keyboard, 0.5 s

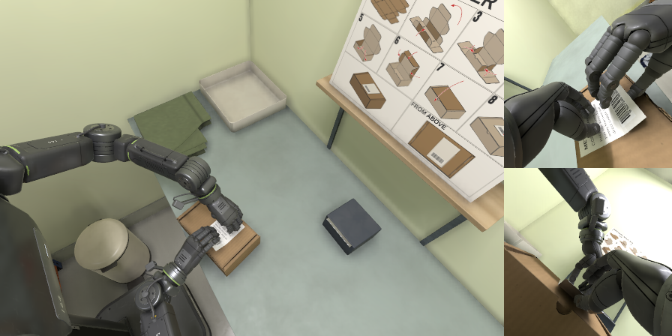R -136 749 261, 56 56 61, 32 -83 47, 29, tips 13 18 104, 18 60 106, 3 60 106, -11 60 102, -23 62 92. L -92 766 297, 2 100 -1, -78 2 63, 17, tips 13 -24 105, 18 -55 105, 3 -54 105, -11 -55 103, -23 -56 92. Base. Camera 1650, -2 84 55, 100 2 0

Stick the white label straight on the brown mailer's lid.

R> a4 s5
